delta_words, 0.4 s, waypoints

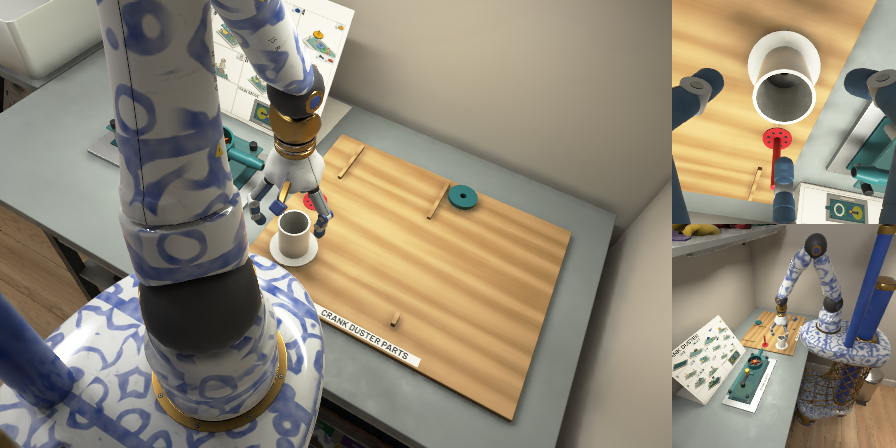R -22 663 533, 0 100 1, -74 0 67, 96, tips 0 -56 147, 48 28 146, -48 28 146. Base. Camera 785, 6 79 61, 100 -7 0

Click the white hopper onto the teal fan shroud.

R down 1 away 1 tipaway 0 close 11t500505500i495497500m505497500 B500500500
